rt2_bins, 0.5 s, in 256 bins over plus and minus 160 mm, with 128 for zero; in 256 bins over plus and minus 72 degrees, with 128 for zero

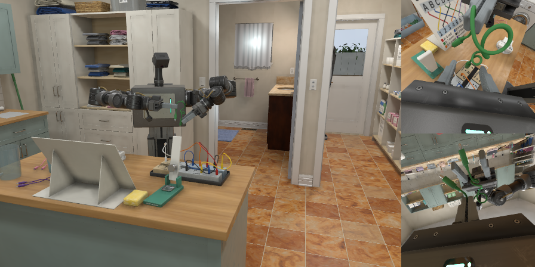R 694 110 365, 19 98 -8, -98 19 1, 3. L 685 153 291, 9 -81 -58, -100 -7 -6, 54. Base. Camera 2263 120 631, -97 7 -25, 7 100 0

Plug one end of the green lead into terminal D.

0 128 128 128 128 128 128 247 129 123 125 128 128 128 131 128 128 128
